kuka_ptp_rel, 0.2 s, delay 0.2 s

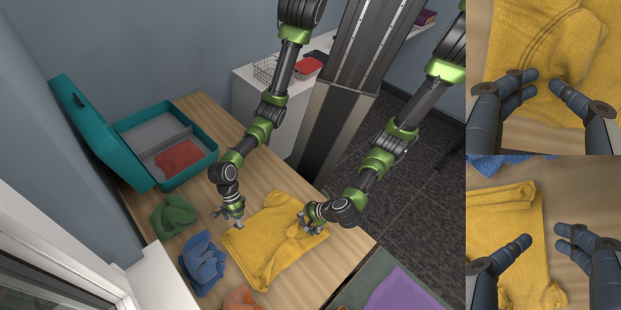R joints 5 8 88 37 -79 112, 547 -199 83, 0 0 -100, -49 -87 0, 26, tips 0 -22 146, 12 21 147, -12 21 147. L joints -14 -3 91 40 -90 87, 407 67 28, 0 0 -100, -28 -96 0, 12, tips 0 15 145, 12 -14 147, -12 -14 147. Torso joints 718. Base. Camera 909 -42 942, -58 -27 -77, -46 89 3

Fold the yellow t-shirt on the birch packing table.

R: GRIP(26.4)
L: PTP_REL {A1 -2.06, A2 -0.08, A3 -0.06, A4 0.00, A5 1.44, A6 1.49}
L: GRIP(12.4)
